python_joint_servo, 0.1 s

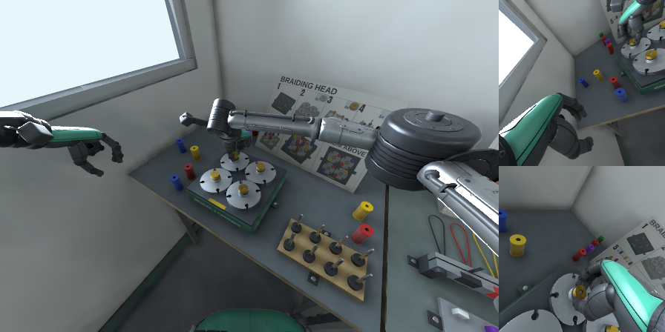R joints 96 8 -94 79 51 -82 88, 586 62 92, 0 1 -100, 98 -22 -1, 19, tips 14 30 124, 24 63 124, 6 64 124, -10 42 56, -22 42 51. L joints 68 97 -58 116 91 -53 6, 466 388 157, 0 0 -100, -96 26 0, 38, tips 15 -20 124, 24 -73 125, 6 -73 126, -10 -40 66, -21 -39 60. Torso joints 217. Base. Head 1 36. Camera 155 2 469, 71 1 -71, 2 -100 0
right.servo_j([1.673, 0.136, -1.637, 1.371, 0.892, -1.428, 1.535])
right.gripper.move(0.019)
right.move_thumb(0.014, 0.030, 0.124)
right.move_index(0.024, 0.063, 0.124)
right.move_middle(0.006, 0.064, 0.124)
right.move_ring(-0.010, 0.042, 0.056)
right.move_little(-0.022, 0.042, 0.051)
left.servo_j([1.183, 1.700, -1.007, 2.027, 1.586, -0.921, 0.098])
left.gripper.move(0.038)
left.move_thumb(0.015, -0.020, 0.124)
left.move_index(0.024, -0.073, 0.125)
left.move_middle(0.006, -0.073, 0.126)
left.move_ring(-0.010, -0.040, 0.066)
left.move_little(-0.021, -0.039, 0.060)
torso.move(0.217)
base.move(0.000, 0.000, 0.000)
head.move(0.017, 0.628)

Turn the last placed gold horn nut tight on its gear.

right.servo_j([1.659, -0.070, -1.615, 1.097, 0.909, -1.698, 1.848])
right.gripper.move(0.004)
right.move_thumb(0.018, 0.057, 0.113)
right.move_index(0.022, 0.052, 0.121)
right.move_middle(0.006, 0.053, 0.120)
right.move_ring(-0.011, 0.043, 0.055)
right.move_little(-0.021, 0.041, 0.052)
left.servo_j([1.185, 1.700, -1.005, 2.026, 1.589, -0.924, 0.097])
torso.move(0.216)
head.move(0.020, 0.629)
